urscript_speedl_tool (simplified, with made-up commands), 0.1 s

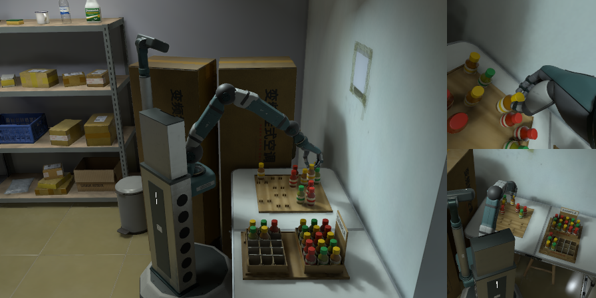R 429 901 1785, 0 100 0, 100 0 -1, 19, tips 16 29 124, 21 64 125, 4 63 125. Base. Camera 1063, -1 41 91, 100 2 0

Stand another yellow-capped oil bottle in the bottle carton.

speedl(in_tool([-0.046, -0.027, -0.124, -0.01, 0.00, 0.09]), a=5)
rq_move(244)
set_thumb([0.000, 0.010, -0.005])
set_index([0.000, 0.000, 0.000])
set_middle([0.000, 0.000, 0.000])
set_base([0.000, 0.000, 0.00])
